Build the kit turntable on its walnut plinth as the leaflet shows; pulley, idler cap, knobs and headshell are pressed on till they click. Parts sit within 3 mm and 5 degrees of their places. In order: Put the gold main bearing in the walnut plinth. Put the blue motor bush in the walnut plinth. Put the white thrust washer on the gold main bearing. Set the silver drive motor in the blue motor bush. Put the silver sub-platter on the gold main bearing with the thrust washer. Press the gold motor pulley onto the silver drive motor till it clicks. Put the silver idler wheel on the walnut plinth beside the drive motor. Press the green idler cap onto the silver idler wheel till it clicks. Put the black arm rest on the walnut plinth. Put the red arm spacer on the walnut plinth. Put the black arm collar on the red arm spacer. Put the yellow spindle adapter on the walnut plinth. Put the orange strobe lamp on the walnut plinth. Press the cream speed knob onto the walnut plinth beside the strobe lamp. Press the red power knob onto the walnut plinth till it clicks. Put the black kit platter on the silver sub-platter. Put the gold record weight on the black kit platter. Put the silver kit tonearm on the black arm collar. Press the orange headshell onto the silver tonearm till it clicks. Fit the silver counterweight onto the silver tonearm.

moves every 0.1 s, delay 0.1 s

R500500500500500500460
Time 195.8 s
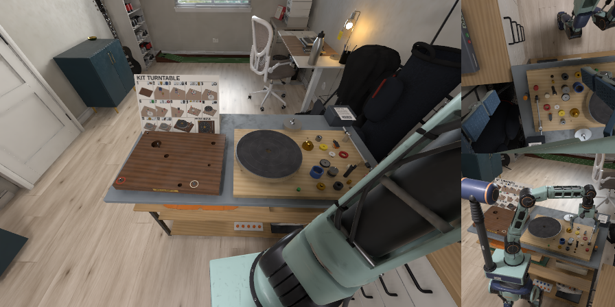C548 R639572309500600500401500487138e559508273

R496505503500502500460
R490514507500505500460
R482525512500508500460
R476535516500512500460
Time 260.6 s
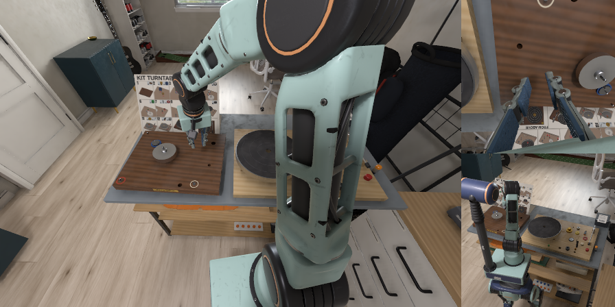C548 R475622369491597523404498471030e525510292

R561501490499512499500
R561501490498512499500
R562501490498512499500
R562502490499511499500
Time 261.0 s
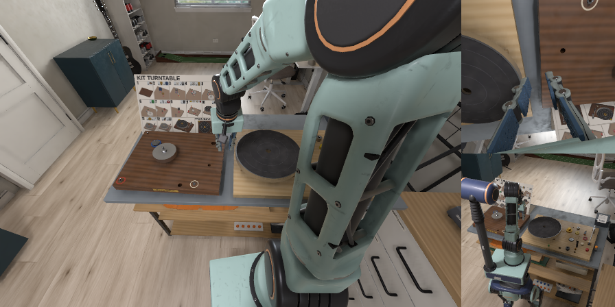C548 R501623365495597523401498488030e531506281

R562501490499511499500
R561501490498512499500
R561501490498512499500
R562501490499512499500
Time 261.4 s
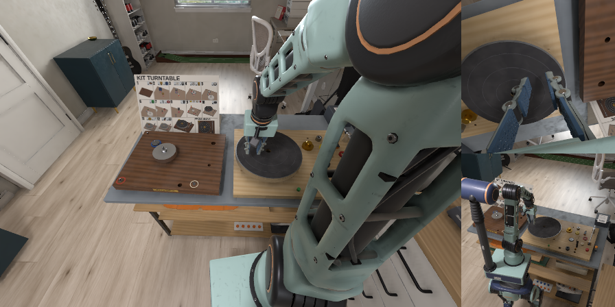C548 R528623361499598522400498505030e534505274

R561501490499512499500
R561501490499512499500
R561501490499511499500
R562501490499512499500
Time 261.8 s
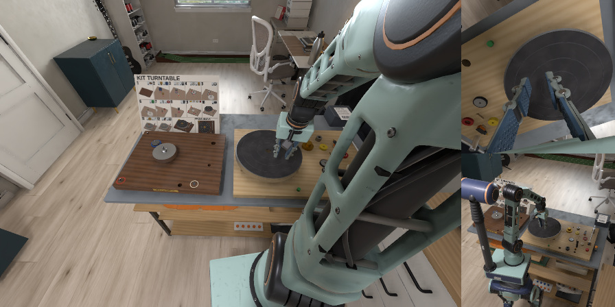C548 R555624357503598520403498523030e537505273

R561502490499512499500
R561502490499512499500
R561501490499511499500
R561501490499511499500
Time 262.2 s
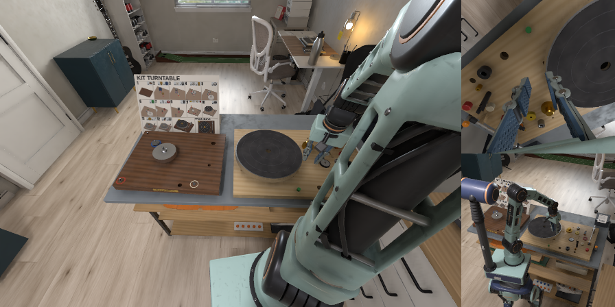C548 R582624352506598518408498540030e543506276

R561502490499512499500
R560502490499512499500e525508514
R555505491499511499500e526510513
R548508492499509499500
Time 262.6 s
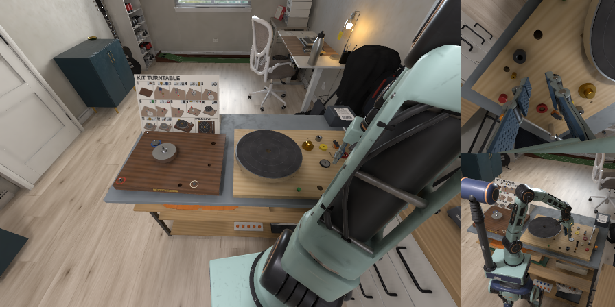C548 R609625348509598516417499555030e553509283

R533512495500506499500
R519514497500504499500
R508509499
hold
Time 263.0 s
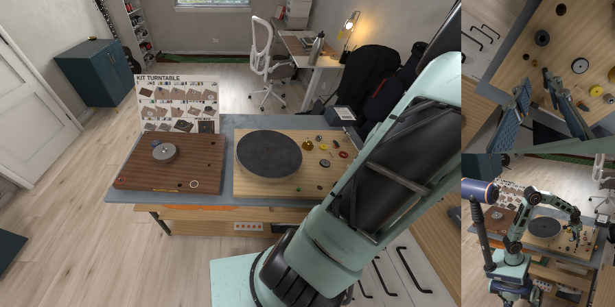C548 R625630345511599513423500564030e562513289

R499500500
R499500500
R500501500
R500507500
